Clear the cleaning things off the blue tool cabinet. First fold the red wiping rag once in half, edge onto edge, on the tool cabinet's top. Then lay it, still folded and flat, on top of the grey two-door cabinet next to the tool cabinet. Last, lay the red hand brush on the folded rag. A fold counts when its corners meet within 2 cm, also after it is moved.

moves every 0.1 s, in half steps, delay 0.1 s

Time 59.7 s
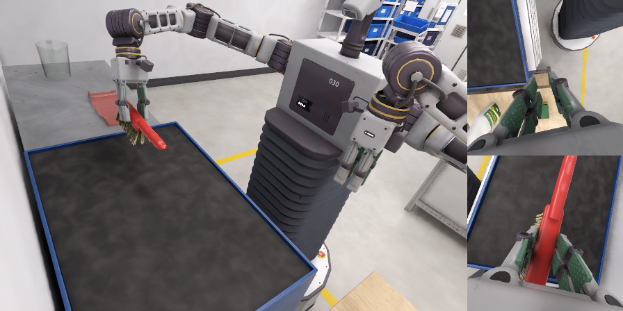C535 R445604435516591461419489442037e478562549 L576586364500600500568500573024e667570348

R450498603e508506552
R448500602501500498500
R450500603504502498500
R450502603
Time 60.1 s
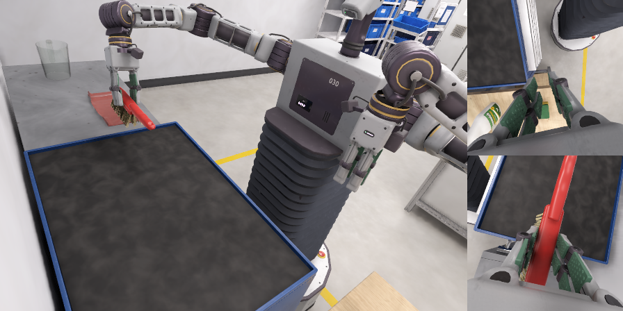C535 R434604456517591462419491442037e480564561 L576586364500600500568500573024e667569348

R449502600501500498500
R449504600501500498500
R451506601502500497500
R451506601e508504522
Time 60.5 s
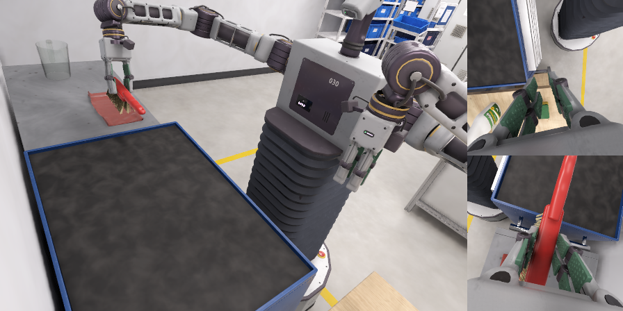C535 R423606477519591463419493442037e483568569 L576586364500600500568500573024e667569348

R452510600e506502518
R452514600503500500500 Le500494500
R452522597
R454532594501502498500
